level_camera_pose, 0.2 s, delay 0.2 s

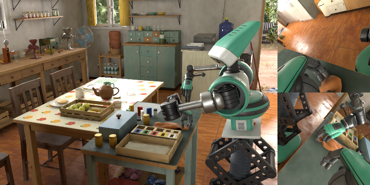R 347 669 2000, -1 100 1, -34 0 -94, 52, tips 15 14 124, 24 80 125, 7 80 125, -10 40 66, -21 39 59. L 292 776 1767, -6 100 -5, -86 -8 -51, 29, tips 15 -25 125, 24 -70 126, 6 -68 125, -9 -40 66, -22 -39 59. Base. Camera 1594, -1 29 96, 100 2 0
R587667750499600501466500406052t500500500i500500500m500500500r500500500l500500500 L573694692494600495414492449029t500500500i500500500m500500500r500500500l500500500 B500500500

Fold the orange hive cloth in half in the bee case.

R587667750499600501466500406051m500499500 L573695691493600495415492449006t500492499i500502500m500508500
